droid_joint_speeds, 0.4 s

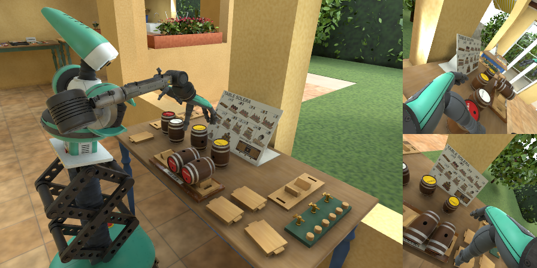R joints 73 137 -45 136 116 -57 9, 323 -403 306, 0 0 -100, 100 0 0, 96, tips 15 -12 123, 21 106 124, 4 106 125, -13 107 122, -28 104 102. L joints 58 25 -12 61 98 -99 3, 556 157 202, -61 -69 -39, -76 64 6, 96, tips 15 18 120, 21 -112 121, 4 -112 122, -12 -113 119, -28 -110 99. Torso joints 205. Base. Camera -247 -1112 712, 57 69 -44, 78 -63 2

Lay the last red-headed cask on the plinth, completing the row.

[0.00, 0.00, 0.00, 0.00, 0.00, 0.00, 0.00, 0.00, 0.000, 0.000, 0.000, 0.000, 0.000, 0.000, 0.000, 0.000, 0.000, 0.000, 0.000, 0.000, 0.000, 0.000, 0.000, 0.04, -0.08, -0.02, -0.26, 0.06, -0.12, -0.26, 0.00, 0.000, 0.000, 0.000, 0.000, 0.000, 0.000, 0.000, 0.000, 0.000, 0.000, 0.000, 0.000, 0.000, 0.000, 0.000, 0.000, 0.000, 0.000, 0.000]
